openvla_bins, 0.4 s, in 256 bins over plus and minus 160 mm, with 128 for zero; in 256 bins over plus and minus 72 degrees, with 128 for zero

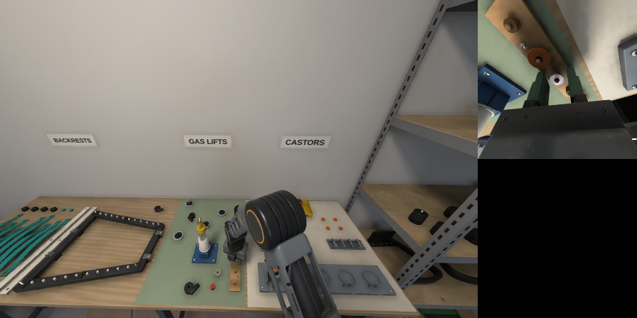R -13 441 711, 0 87 49, 91 20 -35, 33. Base. Camera 766, 0 -87 -49

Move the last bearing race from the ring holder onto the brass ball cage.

128 128 128 128 128 128 1 128 128 128
